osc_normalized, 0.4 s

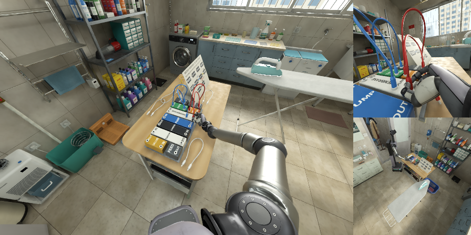R 619 -307 847, 67 57 -48, 72 -66 22, 1, tips 22 29 90, 15 49 93, 5 38 53, -9 36 47. Base. Head -18 48. Camera 121 -25 1464, 64 -21 -74, -31 -95 0

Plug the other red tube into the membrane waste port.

[0.003, -0.020, 0.085, 0.001, -0.030, -0.006, 1.00, 0.017, -0.099, 0.094, -0.029, 0.113, 0.118, 0.000, 0.000, 0.000, 0.000, 0.000, 0.000, 0.000, 0.000, 0.000, 0.000, 0.000]
